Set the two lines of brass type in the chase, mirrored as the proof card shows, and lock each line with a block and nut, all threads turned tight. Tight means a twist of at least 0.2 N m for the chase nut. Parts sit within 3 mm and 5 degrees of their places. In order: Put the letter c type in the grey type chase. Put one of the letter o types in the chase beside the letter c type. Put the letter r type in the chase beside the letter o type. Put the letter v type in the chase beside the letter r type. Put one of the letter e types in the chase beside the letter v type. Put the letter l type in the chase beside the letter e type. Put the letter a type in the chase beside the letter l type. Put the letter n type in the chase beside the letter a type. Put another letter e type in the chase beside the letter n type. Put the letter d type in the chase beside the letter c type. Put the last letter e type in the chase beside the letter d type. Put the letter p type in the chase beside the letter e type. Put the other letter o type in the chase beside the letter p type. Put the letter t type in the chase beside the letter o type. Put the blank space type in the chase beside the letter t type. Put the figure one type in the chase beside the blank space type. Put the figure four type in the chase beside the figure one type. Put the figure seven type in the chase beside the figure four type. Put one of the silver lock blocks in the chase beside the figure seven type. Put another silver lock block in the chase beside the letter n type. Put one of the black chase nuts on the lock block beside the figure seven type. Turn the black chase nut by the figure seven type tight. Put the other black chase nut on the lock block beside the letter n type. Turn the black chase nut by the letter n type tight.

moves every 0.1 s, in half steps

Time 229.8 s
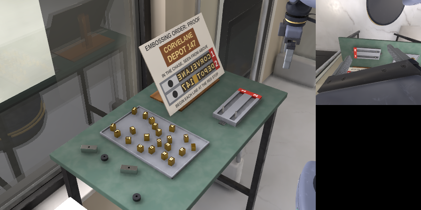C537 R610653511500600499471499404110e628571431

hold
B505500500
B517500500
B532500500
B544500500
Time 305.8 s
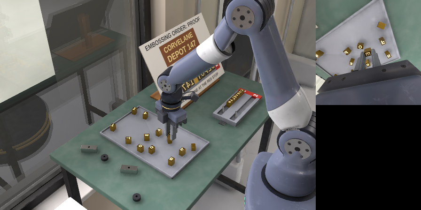C537 R512706476500600500563500422019e556582447

R589484583500490500500
R603496596500488500500
R611498600502488498500
R610500602502486498500
R610500602502486498500
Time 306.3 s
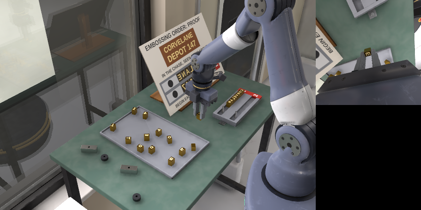C537 R540706503499600499571500430019e570580458

R610500602502488498500
R607500598502488498500
R595500587500488498500
R580502573500490498500
R553516549502494498500
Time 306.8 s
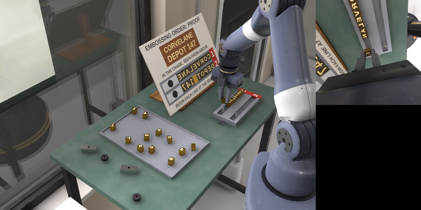C537 R565706526500600499578500437019e582584471

R528528528502496500500
R509528511
R504522502
R500512500
hold
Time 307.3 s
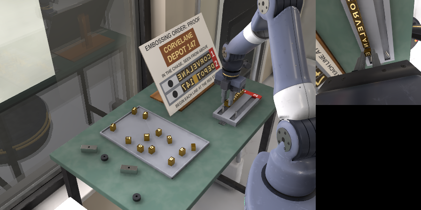C537 R568712529500600500579500439019e582588477

hold
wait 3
R498498496
hold
R500500498
hold
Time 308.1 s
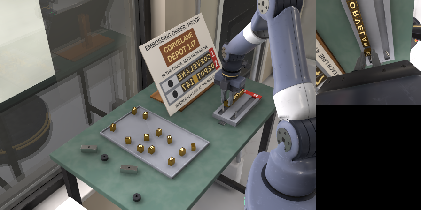C537 R567712528500600500579500439019e582588476

hold
hold
R502502502
R504506502
R502510502
R502510502
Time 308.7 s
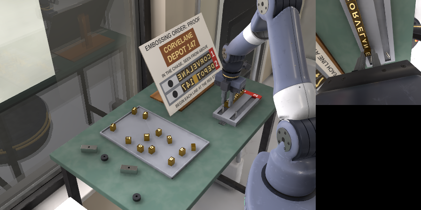C537 R568714529500600500579500438019e582589478

R502510502
R502510500
R502508500
R502504502500500500510
R502502502500500500508
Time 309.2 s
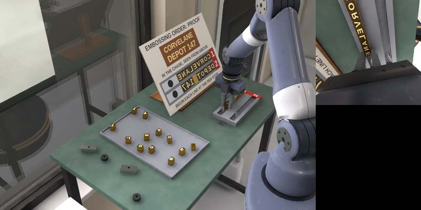C537 R568716529500600500579500438024e582590479

hold
hold
hold
hold
R500486498
R496472496500500500503
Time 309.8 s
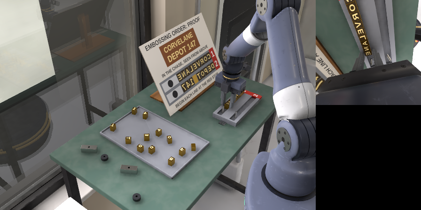C537 R568714529500600500579500438028e582590479

R479464483
R456466467
R423478446
R392492426
R379500415500498500500
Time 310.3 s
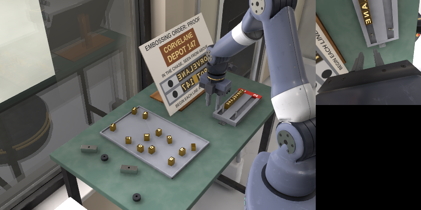C537 R549709516500600500579500439030e575585469

R375500413
R377500413
R375500411
R375500411
R375500413498498502500
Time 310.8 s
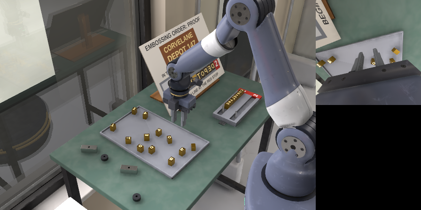C537 R518709494501600501579500439030e558585457

R375500413
R379500415
R392500424
R411500437
R440504459
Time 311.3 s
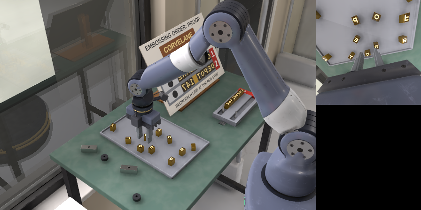C537 R486709471501600500580500440030e543591447

R465508476
R484510491
R496508498
R502504500
hold
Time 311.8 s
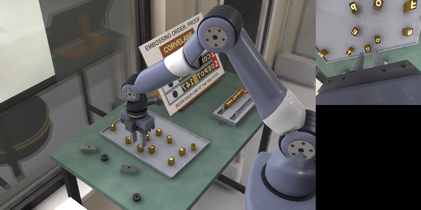C537 R483711469500600500580500440030e539593446

R502500500
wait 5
R504498502
hold
hold
hold
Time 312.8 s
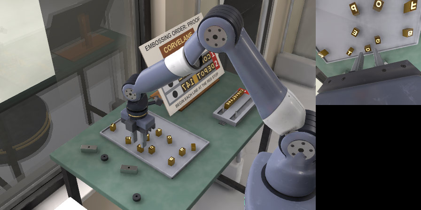C537 R483711469500600500580500440030e539593446

R502506500500498500500
R504516502
R502522502
R502524500
R502518500
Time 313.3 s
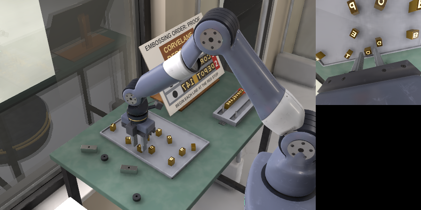C537 R483717470500600500580500441030e537596448

R502510500500500500486
hold
hold
hold
R502496500
R502482500500500500495
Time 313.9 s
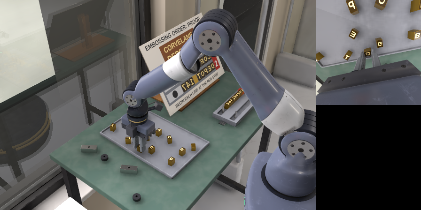C537 R483717470500600500580500441019e537596448

R506466502
R518450509
R537444522
R574460546
R606482568
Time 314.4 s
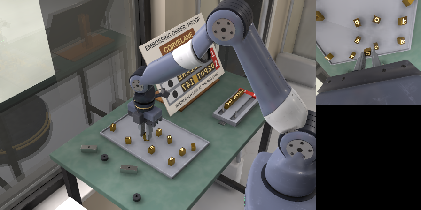C537 R489707473500600500580500441019e547588448

R624496579500502500500
R628500581
R632500582
R632498583
R630498583502500498500
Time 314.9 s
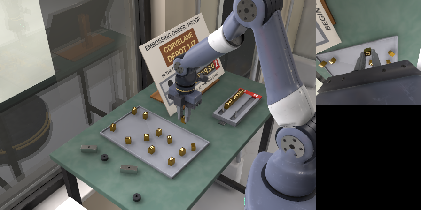C537 R523706495499600499580500440019e564582458

R632500583502502498500
R632500583
R632500583
R632500583
R632498583
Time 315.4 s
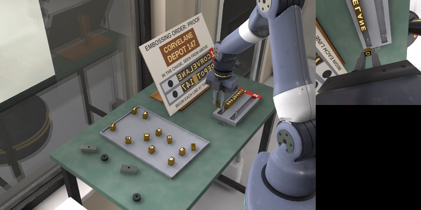C537 R558706518499600499579500439019e581583468

R632498583
R626500581502502498500
R612500572
R593502559
R562516540
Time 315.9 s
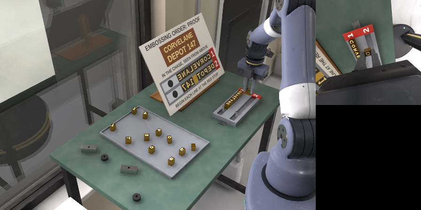C537 R593706540499600500579501438019e595588479

R535530522
R513528511
R504522502
hold
R498502498
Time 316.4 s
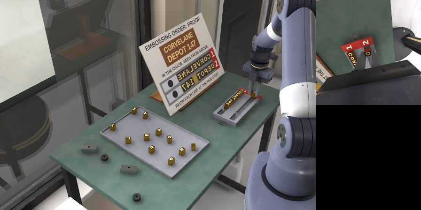C537 R597712543500600500579500438019e597593484

hold
hold
hold
hold
hold
hold
R498500498
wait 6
R500500500
R502504502
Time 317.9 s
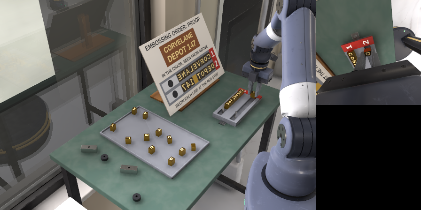C537 R597712543500600500579500438019e597593484

R502508502
R502510500
R500510500
R500510500
R502508502
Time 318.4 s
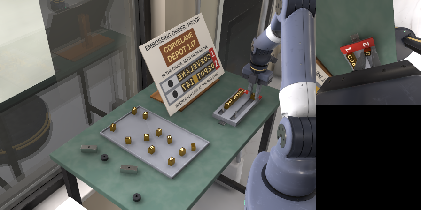C537 R597715544500600500579500438019e597594486

R502506502
R502504502500500500510
R500500500500500500508
hold
hold
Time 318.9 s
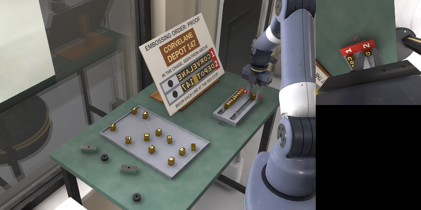C537 R598716544500600500579500438027e598595487

hold
hold
R500486498
R494472496500504500505
R469466482500520500500
R440466467500538500500
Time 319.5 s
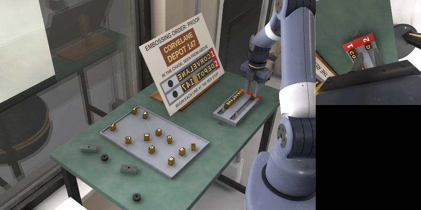C537 R595712543500600500574500433032e596592484

R405478449500560500500
R377492437500576500500
R366500430498584502500
R366500428500586502500
R366500428500586502500
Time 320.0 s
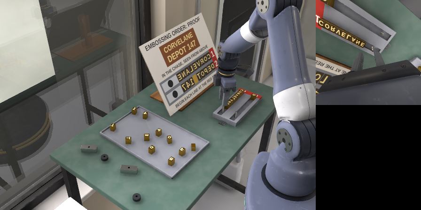C537 R559709524500600501506500400032e581586473

R364500426498588502500
R366500428498586502500
R364498426500586502500
R364500428500586502500
R366500428498586502500
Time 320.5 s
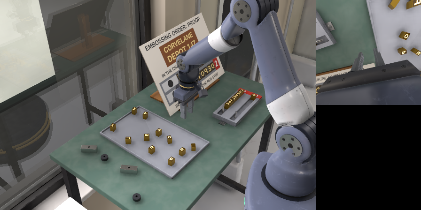C537 R523709504501600500431501428032e562586464

R364500428498588502500
R370498431500584502500
R383500437500574502500
R405500451500562504500
R436504468498542504500
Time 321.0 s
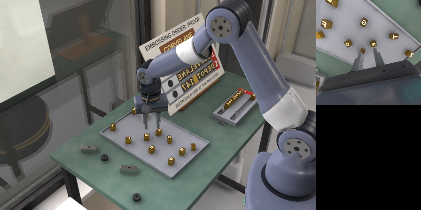C537 R492709488500600501401500488032e546592455

R465508482498524502500
R484508493
R496508498
R502504500
hold
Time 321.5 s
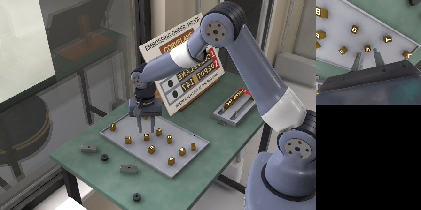C537 R489711486500600500400500495032e542594455

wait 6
R504498500
hold
hold
hold
R502508500
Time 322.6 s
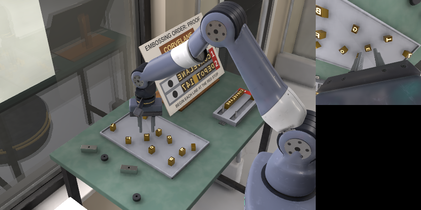C537 R489711486500600500400500495032e543594455

R502516498500502500500
R502524498
R502526498
R502518500
R502508500500500500484
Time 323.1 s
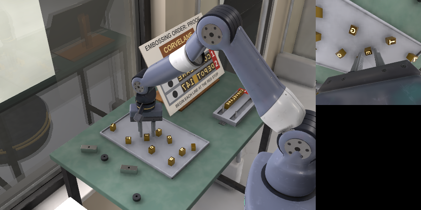C537 R489717486500600500400500495032e540597456

hold
R502500500
hold
R502496500
R502484500500500500495
